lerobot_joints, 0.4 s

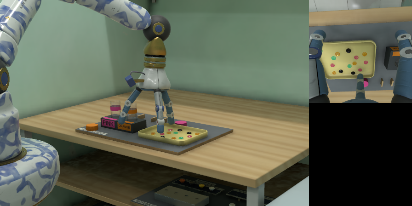R joints -37 49 -58 98 43 67 -99, 514 -17 53, -12 -1 -99, 42 91 -6, 142, tips 0 -82 147, 71 41 147, -71 41 147. Torso joints 452. Base. Camera -382 -1025 406, 65 72 -22, 74 -67 -3
{"j1.pos": -37.5, "j2.pos": 49.4, "j3.pos": -58.1, "j4.pos": 97.6, "j5.pos": 42.5, "j6.pos": 66.5, "j7.pos": -99.4, "grip.pos": 100, "thumb_x.pos": 0.0, "thumb_y.pos": -82.1, "thumb_z.pos": 146.9, "index_x.pos": 71.1, "index_y.pos": 41.0, "index_z.pos": 146.9, "middle_x.pos": -71.5, "middle_y.pos": 40.7, "middle_z.pos": 146.9, "t1.pos": 452.5, "forward.pos": 0.0, "left.pos": 0.0, "turn_left.pos": 0.0}

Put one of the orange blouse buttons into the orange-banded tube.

{"j1.pos": -36.9, "j2.pos": 50.3, "j3.pos": -57.1, "j4.pos": 97.8, "j5.pos": 43.2, "j6.pos": 65.6, "j7.pos": -99.5, "grip.pos": 100, "thumb_x.pos": 0.0, "thumb_y.pos": -81.3, "thumb_z.pos": 147.1, "index_x.pos": 71.0, "index_y.pos": 40.9, "index_z.pos": 147.0, "middle_x.pos": -71.5, "middle_y.pos": 40.6, "middle_z.pos": 146.9, "t1.pos": 452.5, "forward.pos": 0.0, "left.pos": 0.0, "turn_left.pos": 0.0}
